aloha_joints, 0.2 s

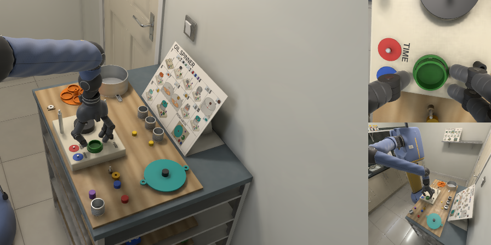R joints 94 38 -119 102 -64 -3 125, 735 -240 97, 0 -1 -100, 89 46 0, 52, tips 0 -38 177, 15 36 178, -15 37 178. Torso joints 893. Base. Camera 807 -1327 1141, 17 74 -65, 98 -14 11
[1.643, 0.668, -2.084, 1.785, -1.111, -0.057, 2.184, 0.34, 0.000, -0.038, 0.177, 0.015, 0.036, 0.178, -0.015, 0.037, 0.178, 0.893, 0.000, 0.000, 0.000]

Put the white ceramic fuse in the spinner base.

[1.648, 0.671, -2.086, 1.786, -1.112, -0.064, 2.173, 0.22, 0.000, -0.026, 0.176, 0.015, 0.025, 0.179, -0.015, 0.025, 0.178, 0.893, 0.000, 0.000, 0.000]
